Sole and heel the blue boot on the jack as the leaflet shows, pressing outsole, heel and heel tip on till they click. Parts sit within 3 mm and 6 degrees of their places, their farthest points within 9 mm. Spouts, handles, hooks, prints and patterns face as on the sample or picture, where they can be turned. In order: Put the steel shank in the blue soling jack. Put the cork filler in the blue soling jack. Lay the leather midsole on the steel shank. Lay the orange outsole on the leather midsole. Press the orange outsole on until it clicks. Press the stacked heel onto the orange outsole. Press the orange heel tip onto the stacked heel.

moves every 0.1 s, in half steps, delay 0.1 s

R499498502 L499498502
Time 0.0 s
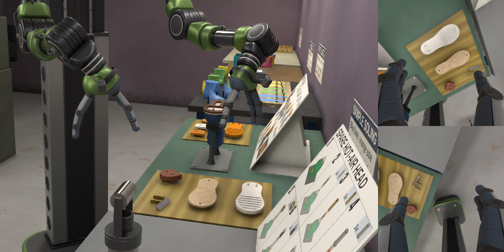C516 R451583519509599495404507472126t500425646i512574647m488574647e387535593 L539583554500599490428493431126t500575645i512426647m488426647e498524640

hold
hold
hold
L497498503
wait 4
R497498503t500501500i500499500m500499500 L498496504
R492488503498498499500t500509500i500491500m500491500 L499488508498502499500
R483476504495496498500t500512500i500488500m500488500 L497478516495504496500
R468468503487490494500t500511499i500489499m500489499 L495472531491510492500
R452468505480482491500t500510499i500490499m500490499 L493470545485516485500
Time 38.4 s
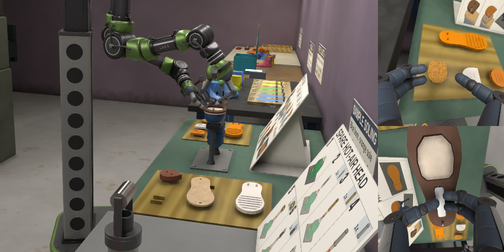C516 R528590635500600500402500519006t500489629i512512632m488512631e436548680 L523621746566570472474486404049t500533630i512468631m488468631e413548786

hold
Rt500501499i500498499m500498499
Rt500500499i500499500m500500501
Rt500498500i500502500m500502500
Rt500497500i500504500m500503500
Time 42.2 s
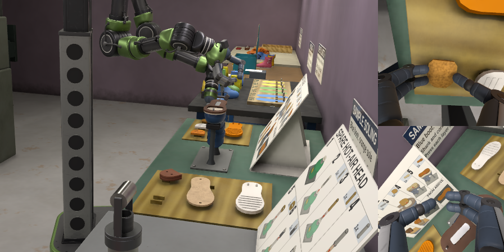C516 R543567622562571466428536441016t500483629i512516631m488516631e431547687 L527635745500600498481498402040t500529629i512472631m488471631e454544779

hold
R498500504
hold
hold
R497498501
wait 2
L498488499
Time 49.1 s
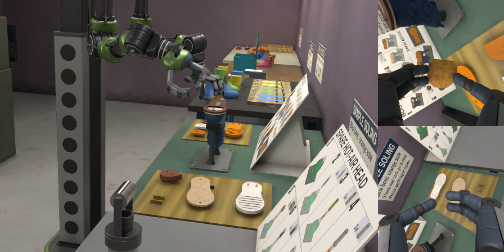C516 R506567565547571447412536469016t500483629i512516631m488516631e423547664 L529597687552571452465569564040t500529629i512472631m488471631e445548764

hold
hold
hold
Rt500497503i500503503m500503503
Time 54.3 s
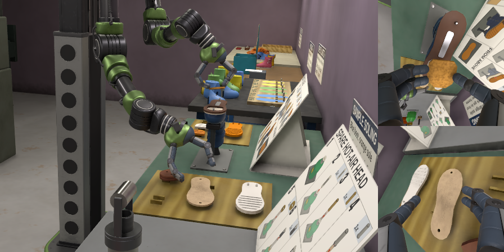C516 R510619552546567442411537472081t500450646i512548647m488548647e432549647 L525575628514597480599487507040t500529629i512472631m488471631e467538718

L497528462531530514500
L496534459527528512500
L496538463519520511500
L496536474510512507500
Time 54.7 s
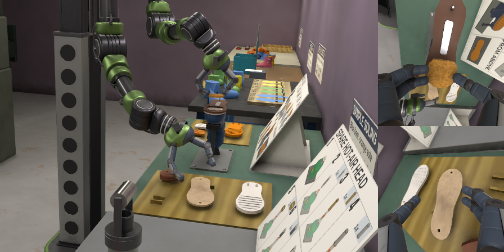C516 R510619552546567442411537472081t500450646i512548647m488548647e432549647 L525581621505600497599495488040t500529629i512472631m488471631e472530707

L497526488
L497514497500502500500
hold
L499498502
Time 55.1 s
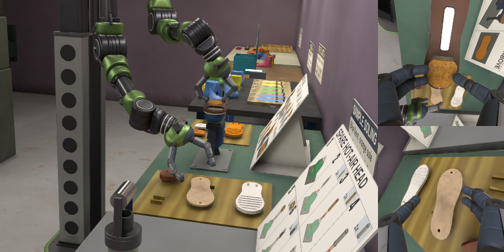C516 R510619552546567442411537472081t500450646i512548647m488548647e432549647 L525585618502600500599498484040t500529629i512472631m488471631e473526702

L499498502
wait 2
L498504504
L498510504
L498514504
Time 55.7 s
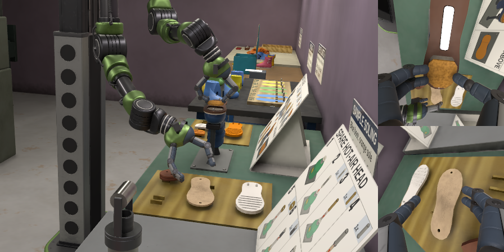C516 R510619552546567442411537472081t500450646i512548647m488548647e432549647 L525586618503600500599497484040t500529629i512472631m488471631e473526702

L498514504
L498512504
L499510502
L499508502
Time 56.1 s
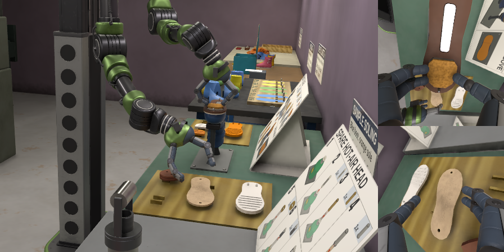C516 R510619552546567442411537472081t500450646i512548647m488548647e432549647 L525588619503600500599497484040t500529629i512472631m488471631e473526701

L497506501
L497504503
hold
hold
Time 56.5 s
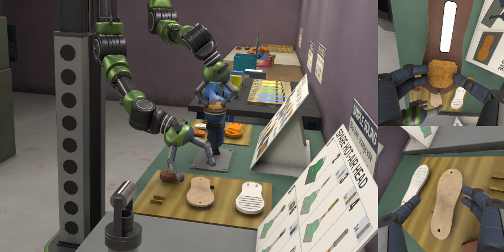C516 R510619552546567442411537472081t500450646i512548647m488548647e432549647 L525589618503600500599497484040t500529629i512471631m488471631e474526701

hold
hold
hold
hold
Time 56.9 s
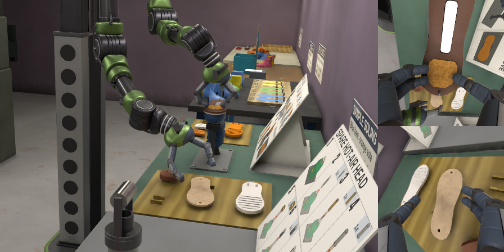C516 R510619551546567442411537472081t500450646i512548647m488548647e432549647 L525590618503600500599497484040t500529629i512471631m488471631e473526701

L498498504
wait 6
L498498504
hold
hold
R500500500503500503500 L498498504t500498499i500502499m500502499
R502502496507500505500 L498496504t500501500i500501500m500501500
R505504493513500510500 L498492504t500502500i500498500m500498500
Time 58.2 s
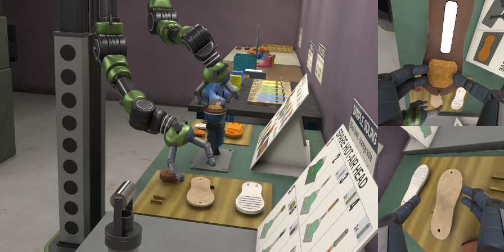C516 R510620552546567442411537472081t500450646i512548647m488548647e432549647 L525590619503600500599497484040t500529629i512471631m488471631e473526702

R507506494521500516500 L498486504t500503500i500497500m500497500
R508508492527500523500 L499472502t500504501i500496501m500496501
R508508491532500527500 L499460506i500497501m500497501
R507510490533500530500 L499458528491500496500t500502501
